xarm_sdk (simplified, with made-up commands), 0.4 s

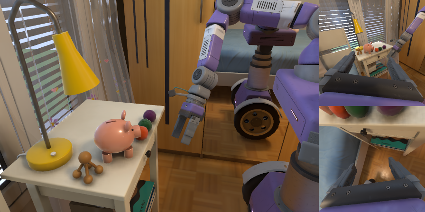R 473 63 51, 29 52 -80, 44 -82 -37, 94. L 220 371 284, 89 -45 -7, -45 -83 -33, 94. Camera 393 712 516, 20 -86 -46, -97 -22 -2
right.set_servo_cartesian([472.5, 63.1, 51.1, -155.1, -27.6, 16.2])
right.set_gripper_position(850)
left.set_servo_cartesian([220.0, 371.1, 284.4, -102.2, -70.5, -105.3])
left.set_gripper_position(850)

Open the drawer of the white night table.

right.set_servo_cartesian([470.9, 107.1, 52.2, -161.4, -31.8, 5.7])
left.set_servo_cartesian([220.0, 371.4, 284.4, -102.1, -70.5, -105.3])
